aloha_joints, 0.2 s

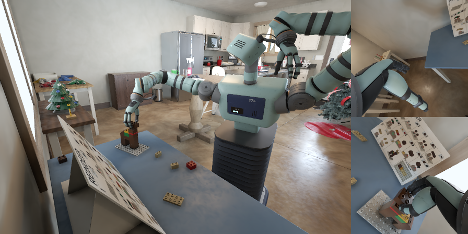R joints 59 104 -38 106 105 -59 39, 568 -415 880, 1 0 -100, 100 9 1, 26, tips 13 19 104, 20 58 105, 5 57 105. L joints 170 72 -82 123 -122 155 -129, 330 151 1136, 0 0 -100, -82 -57 0, 81, tips 13 10 103, 18 -89 104, 3 -90 105. Torso joints 103. Base. Camera 1060 188 1194, -77 -54 -34, -58 82 0
[2.971, 1.256, -1.430, 2.151, -2.133, 2.699, -2.252, 1.00, 0.013, 0.010, 0.103, 0.018, -0.089, 0.104, 0.003, -0.090, 0.105, 1.025, 1.821, -0.667, 1.850, 1.839, -1.032, 0.683, 0.32, 0.013, 0.019, 0.104, 0.020, 0.058, 0.105, 0.005, 0.057, 0.105, 0.103, 0.000, 0.000, 0.000]

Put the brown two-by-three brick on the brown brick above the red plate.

[2.971, 1.255, -1.430, 2.151, -2.133, 2.699, -2.251, 1.00, 0.013, 0.010, 0.103, 0.018, -0.089, 0.104, 0.003, -0.090, 0.105, 1.023, 1.824, -0.668, 1.852, 1.838, -1.030, 0.683, 0.14, 0.015, 0.045, 0.096, 0.019, 0.045, 0.101, 0.004, 0.043, 0.099, 0.103, 0.000, 0.000, 0.000]
